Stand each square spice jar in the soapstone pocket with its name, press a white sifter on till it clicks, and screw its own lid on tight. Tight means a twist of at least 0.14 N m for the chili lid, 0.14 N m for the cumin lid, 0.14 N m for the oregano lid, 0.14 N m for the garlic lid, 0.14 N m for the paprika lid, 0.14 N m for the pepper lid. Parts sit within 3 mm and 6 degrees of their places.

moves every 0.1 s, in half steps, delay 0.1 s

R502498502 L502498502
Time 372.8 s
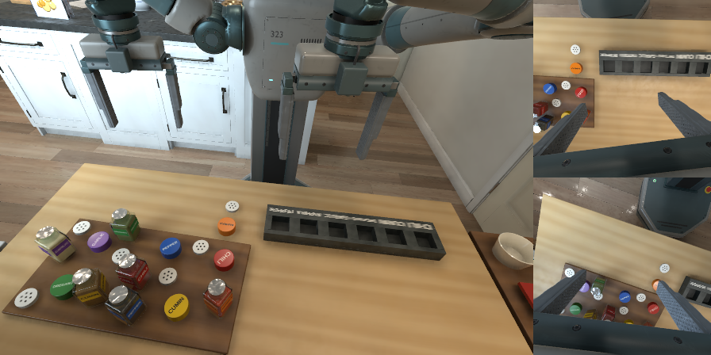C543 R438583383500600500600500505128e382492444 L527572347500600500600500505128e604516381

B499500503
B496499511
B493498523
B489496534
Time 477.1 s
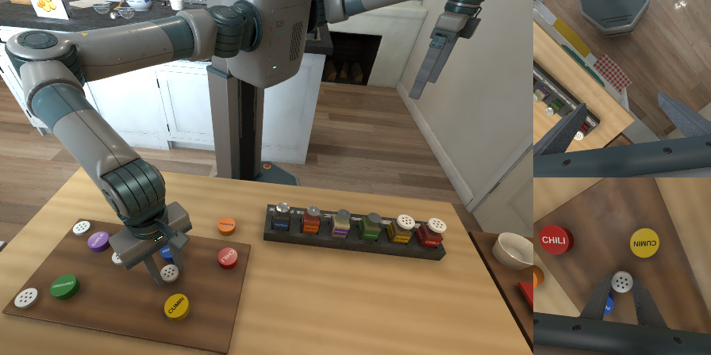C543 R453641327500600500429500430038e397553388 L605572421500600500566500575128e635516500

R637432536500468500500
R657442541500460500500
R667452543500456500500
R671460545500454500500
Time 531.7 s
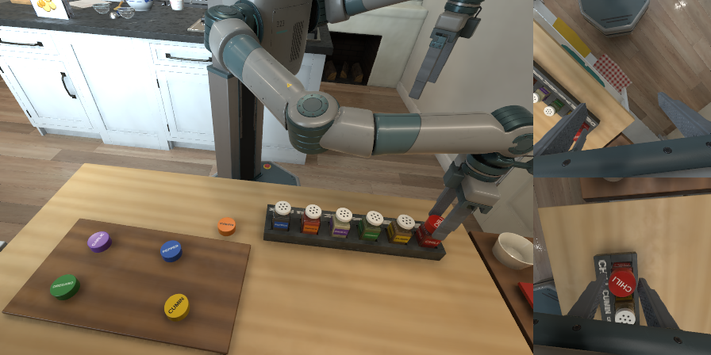C543 R607626351500600500477500403057e525570372 L605572421500600500566500575128e635516500

R498496502500356500500
R498498502500372500500
R498498504500398500500
R498498502500436500500
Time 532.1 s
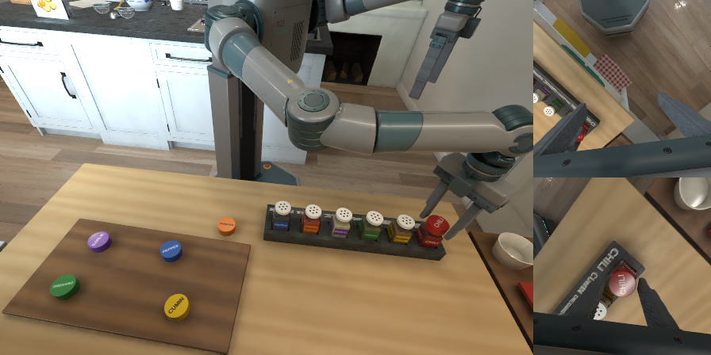C543 R607626351500600500551500414057e525568372 L605572421500600500566500575128e635516500

hold
hold
R500498504500496500500
hold
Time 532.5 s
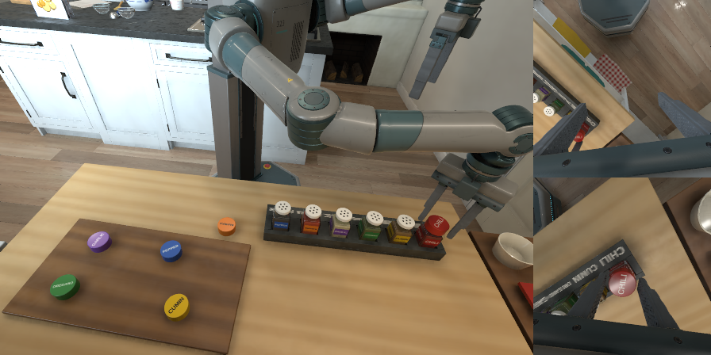C543 R607626351500600500568500426057e524567372 L605572421500600500566500575128e635516500

hold
R498496502500500500460
R498496502500500500460
R498496502500500500490
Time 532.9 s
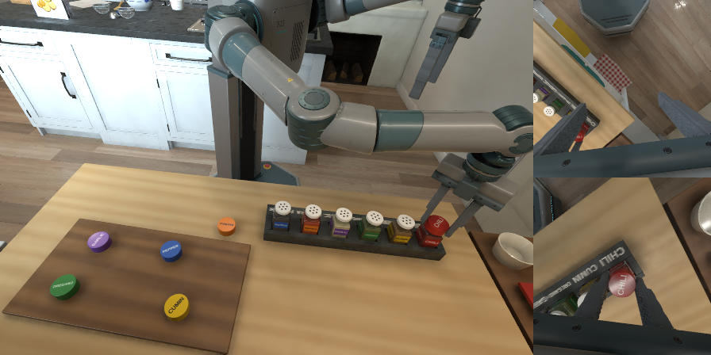C543 R607626351500600500568500427047e525567372 L605572421500600500566500575128e635516500

R498496502500500500490
R498498502500508500490
R498498502500534500500
R498498502500566500500
R498498504500602500500
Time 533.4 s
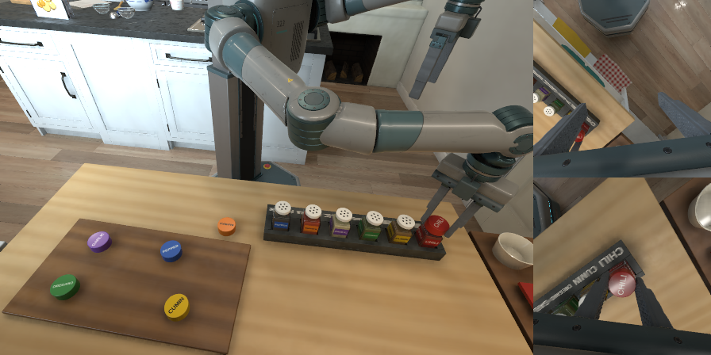C543 R607626351500600500561500421046e524567372 L605572421500600500566500575128e635516500

R498498504500628500500
R498498504500642500500e512516508
R498498502500648500500
R498498502500652502500
